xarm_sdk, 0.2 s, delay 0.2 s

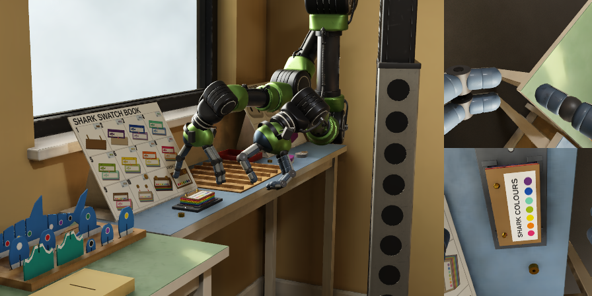R 428 294 845, 0 0 -100, -96 27 0, 126, tips 0 -73 146, 12 72 147, -12 72 147. L 198 641 908, 14 50 -85, 87 35 34, 27, tips 0 23 129, 12 -22 131, -12 -22 131. Base. Camera -15 2164 1270, 19 -97 -18, -98 -20 0
right.set_servo_cartesian([427.8, 293.9, 845.4, 179.7, 0.0, -105.5])
right.set_gripper_position(850)
right.move_thumb(0.0, -73.2, 145.9)
right.move_index(11.5, 72.0, 147.0)
right.move_middle(-11.5, 71.6, 146.9)
left.set_servo_cartesian([197.5, 641.1, 907.7, 158.0, -23.1, 120.6])
left.set_gripper_position(183)
left.move_thumb(0.0, 22.7, 129.5)
left.move_index(11.5, -21.6, 130.7)
left.move_middle(-11.5, -21.6, 130.7)
base.move(0.0, 0.0, 0.0)

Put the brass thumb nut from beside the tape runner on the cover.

right.set_servo_cartesian([427.0, 289.6, 861.4, 180.6, 1.5, -106.5])
right.set_gripper_position(742)
right.move_thumb(0.0, -62.5, 145.3)
right.move_index(11.5, 61.5, 146.4)
right.move_middle(-11.5, 62.4, 146.6)
left.set_servo_cartesian([197.7, 641.3, 907.5, 157.9, -23.0, 120.7])
left.set_gripper_position(189)
left.move_thumb(0.0, 22.8, 129.6)
left.move_index(11.5, -21.7, 130.6)
left.move_middle(-11.5, -21.7, 130.6)
